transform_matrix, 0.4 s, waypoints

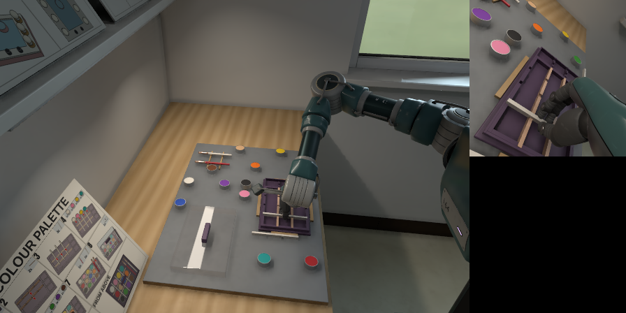R 437 -195 43, 1 -5 -100, 0 -100 5, 1, tips 15 38 124, 24 54 125, 6 54 126, -10 43 56, -22 42 51. Base. Camera 491 600 798, 10 -81 -57, -99 -13 1
matrix: 1.000 0.003 0.011 0.437 0.004 -0.999 -0.055 -0.195 0.010 0.055 -0.998 0.043; gripper: 0.001; thumb: 0.015 0.038 0.124; index: 0.024 0.054 0.125; middle: 0.006 0.054 0.126; ring: -0.010 0.043 0.056; little: -0.022 0.042 0.051
base: 0.000 0.000 0.000

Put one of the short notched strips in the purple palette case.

matrix: 1.000 0.003 0.009 0.436 0.004 -0.999 -0.053 -0.194 0.009 0.053 -0.999 0.039; gripper: 0.000; thumb: 0.017 0.054 0.118; index: 0.022 0.047 0.122; middle: 0.006 0.047 0.121
